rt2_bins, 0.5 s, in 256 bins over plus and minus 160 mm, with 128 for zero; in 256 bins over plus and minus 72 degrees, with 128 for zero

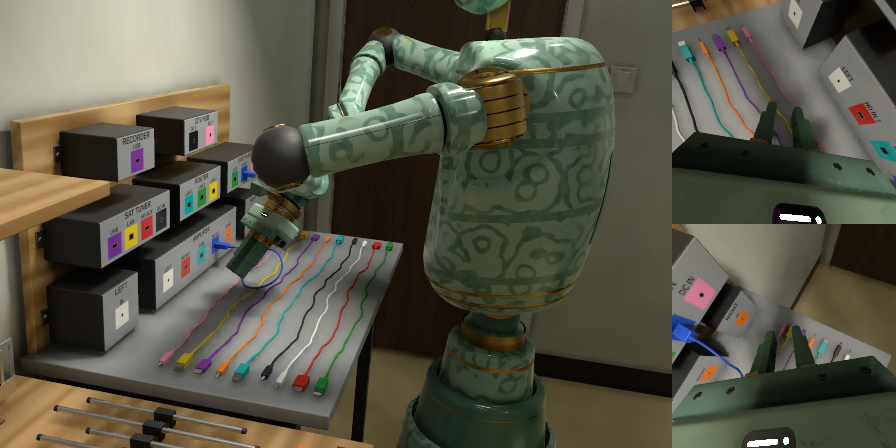R 455 -264 182, 43 -52 -74, -77 -63 0, 23. L 477 188 92, 43 51 -75, 76 -64 0, 23. Base. Camera 69 1256 531, 20 -94 -29, -97 -23 7

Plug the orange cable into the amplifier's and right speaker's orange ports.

0 98 111 108 128 127 91 211 104 197 124 128 129 165 209 128 128 128
